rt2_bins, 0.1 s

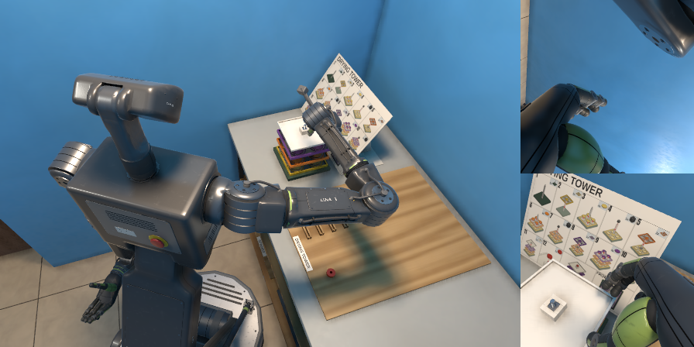R 526 -321 1037, 27 32 -91, 72 -70 -3, 56, tips 15 14 125, 24 86 126, 6 84 126, -10 40 66, -21 39 60. L -144 284 701, -64 16 75, 77 15 62, 96, tips 15 12 123, 21 -106 124, 4 -106 125, -13 -107 122, -28 -104 102. Base. Camera -364 -386 1854, 61 19 -77, 29 -96 -1

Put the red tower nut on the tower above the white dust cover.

0 120 122 127 126 132 142 129 128 129 128 128 125 128 128 130 128 128 128 128 128 128 128 128 128 128 128 128 128 0 128 128 128 128 128 128 128 128 128 128 128 128 128 128 128 128 128 128
